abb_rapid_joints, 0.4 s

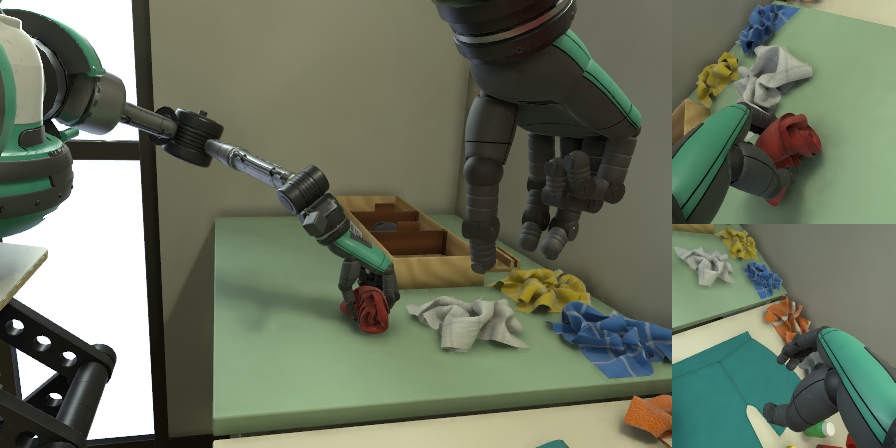R joints -4 103 23 101 112 -61 -12, 503 -380 278, -1 1 -100, 89 45 0, 49, tips 15 15 125, 23 79 126, 6 79 126, -10 40 66, -22 39 59. L joints 73 41 -84 104 36 -64 63, 543 75 17, 1 -1 -100, -98 18 -1, 15, tips 16 -34 123, 23 -63 125, 6 -64 124, -10 -41 60, -21 -40 54. Torso joints 221. Base. Camera 312 -685 377, 22 94 -26, 98 -21 4
T_ROB_R: MoveAbsJ [-3.9,103.3,22.7,101.0,112.4,-60.7,-12.1], vmax, fine, tool0;
T_ROB_R: g_MoveTo 49.3;
T_ROB_R: Set_thumb [15.1,14.8,124.7];
T_ROB_R: Set_index [23.3,78.9,125.5];
T_ROB_R: Set_middle [6.2,79.3,125.5];
T_ROB_R: Set_ring [-10.1,40.4,65.8];
T_ROB_R: Set_little [-21.7,38.9,59.4];
T_ROB_L: MoveAbsJ [73.0,40.6,-83.9,104.0,35.9,-63.6,62.5], vmax, fine, tool0;
T_ROB_L: g_MoveTo 14.8;
T_ROB_L: Set_thumb [16.0,-33.9,122.7];
T_ROB_L: Set_index [23.2,-63.4,124.5];
T_ROB_L: Set_middle [6.2,-64.1,124.2];
T_ROB_L: Set_ring [-9.6,-40.7,59.7];
T_ROB_L: Set_little [-21.2,-40.2,54.5];
Set_torso [220.5];
Set_base [0.0,0.0,0.0];

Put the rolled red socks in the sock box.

T_ROB_R: Set_thumb [15.3,14.5,124.7];
T_ROB_R: Set_middle [6.2,78.9,125.5];
T_ROB_R: Set_ring [-10.2,40.5,65.5];
T_ROB_R: Set_little [-21.3,38.3,58.7];
T_ROB_L: MoveAbsJ [74.6,41.6,-82.3,105.9,38.3,-65.7,61.3], vmax, fine, tool0;
T_ROB_L: Set_thumb [15.3,-32.5,123.3];
T_ROB_L: Set_index [22.8,-62.1,124.2];
T_ROB_L: Set_middle [6.1,-63.0,123.9];
T_ROB_L: Set_ring [-10.5,-41.7,59.1];
T_ROB_L: Set_little [-21.3,-41.2,52.8];
Set_base [0.2,0.0,0.0];
